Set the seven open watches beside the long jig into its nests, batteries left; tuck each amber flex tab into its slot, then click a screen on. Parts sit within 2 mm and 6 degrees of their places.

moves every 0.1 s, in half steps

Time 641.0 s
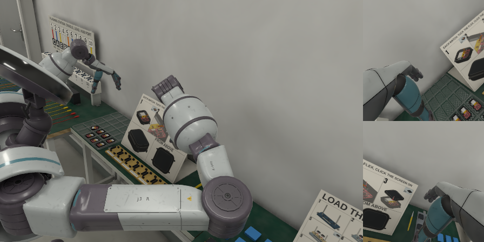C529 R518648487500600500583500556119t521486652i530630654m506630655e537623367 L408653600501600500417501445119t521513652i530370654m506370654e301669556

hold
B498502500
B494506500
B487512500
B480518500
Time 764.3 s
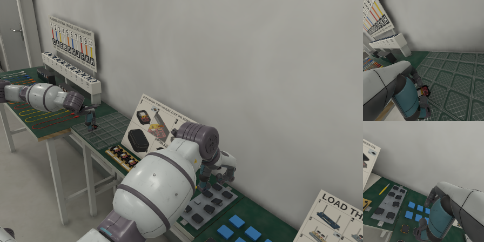C529 R539648414499600501583500556022t524529633i525587635m508555593e452630312 L388710588516599501512499401017t524468633i525417636m509445582e270661582

L508482491499502502500
L520470482500506500500m500499497
L538474463502510501500e544504506
L555484443502512501500
L572494430500514500500
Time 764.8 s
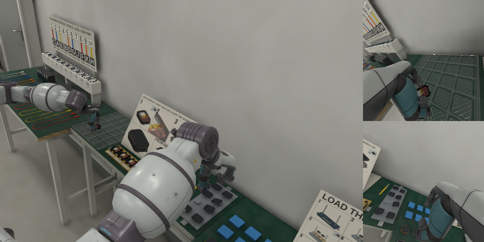C529 R539648414499600501583500556022t524529633i525587635m508555593e452630312 L398704578516599501504500400017t524468634i526417636m509444579e279663583

L575500425500516500500
L576500424500518500500e588530495
L576500424500518500500e589524493
L575500423500518500500e590524489
L575500423500516500500e588524485
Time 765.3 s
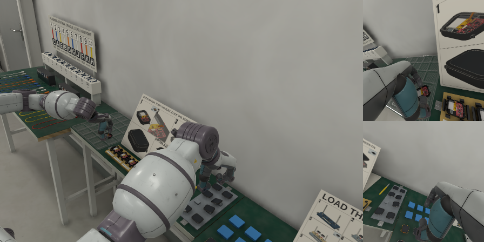C529 R539648414499600501583500556022t524529633i525587635m508555593e452630312 L419704557515599498488500401017t524468634i526417636m509444579e303671581

L575500425499516497500e588522480
L575500425499518497500e585518478
L575502423500518500500e587516475
L576498424501516498500e588512470
L576500424501516498500e584512470
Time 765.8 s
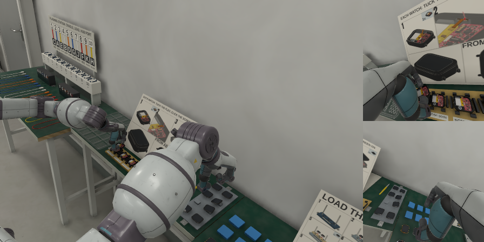C529 R539648414499600501583500556022t524529633i525587635m508555593e452630312 L439704536515599496473501404017t524468634i526417636m509444579e327676575

L575500425498518499500e583508467
L573498424498518499500e580506465
L575498423501518498500e578506461
L576500424501518498500e577500458
L576500424499516497500e575498457
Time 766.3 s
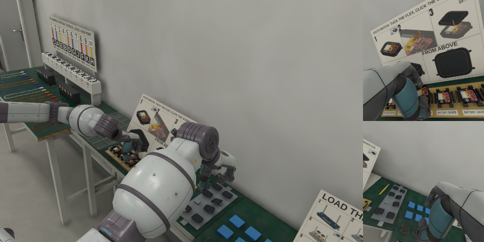C529 R539648414499600501583500556022t524529633i525587635m508555593e452630312 L458704518514599494458501409017t524468634i526417636m509444579e350677564

L575500425499516497500e572498455
L573500424499518497500e570496454
L573498424499518497500e568494450
L576500424499516497500e568494447
L576500424499516497500e564492445
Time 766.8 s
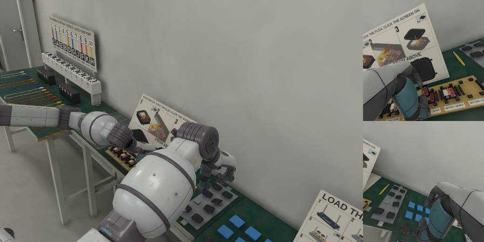C529 R539648414499600501583500556022t524529633i525587635m508555593e452630312 L481704495514599492443501417017t524468634i526417636m509444579e370676551

L575500425501518498500e563488444
L575498425499518497500e558488443
L572502426499516497500e554492442
L564512435499514497500e544496446
L553520447499512497500e533500455
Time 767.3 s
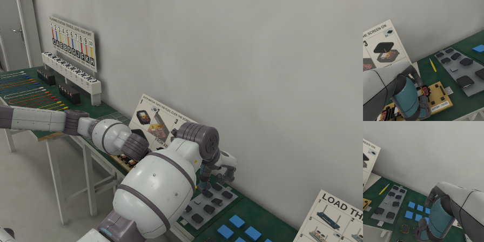C529 R539648414499600501583500556022t524529633i525587635m508555593e452630312 L500705476512599491432501427017t524468634i526417636m509444579e386673535

L536526464499508497500
L521526480499506497500
L509518494
hold
hold
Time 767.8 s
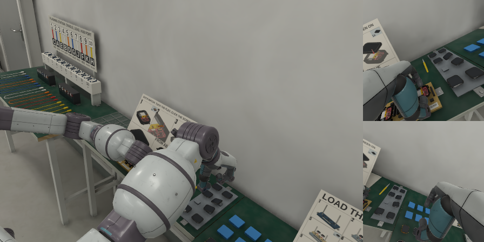C529 R539648414499600501583500556022t524529633i525587635m508555593e452630312 L504710472513599490429502429017t524468634i526417636m509444579e388674530

hold
L500508500
L500514500501500498500
L500516500
L500514500
